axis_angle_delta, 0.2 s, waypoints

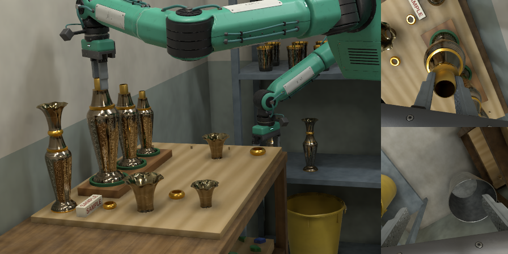R 560 -128 747, 0 0 -100, 0 100 0, 110. L 576 592 1133, 0 0 -100, 97 -25 0, 28. Base. Camera -692 1599 1394, 67 -71 -24, -74 -67 -6

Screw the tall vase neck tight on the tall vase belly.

right position: 0.1 0.1 -0.1; rotation: -0.68 0.49 -0.54 0.4
left position: 0.1 0.2 -0.2; rotation: -0.39 0.60 0.70 0.1; gripper: 0.0
base: 0.1 0.0 0.0
